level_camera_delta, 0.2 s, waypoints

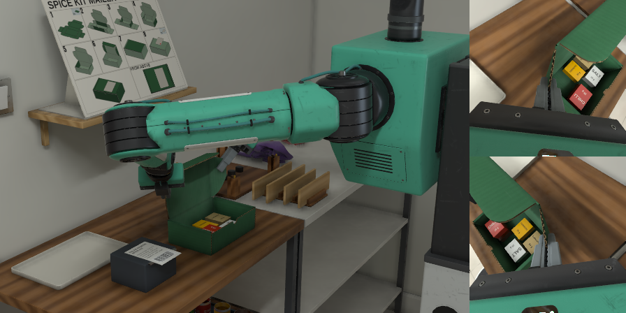R -34 678 1967, -59 74 -31, -38 8 92, 2. L -174 677 1747, 3 74 68, 100 -7 4, 2. Base. Camera 1652, 0 31 95, 100 -1 0

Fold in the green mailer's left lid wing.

R502500493502518499498 L508500501499482501498 B500500500
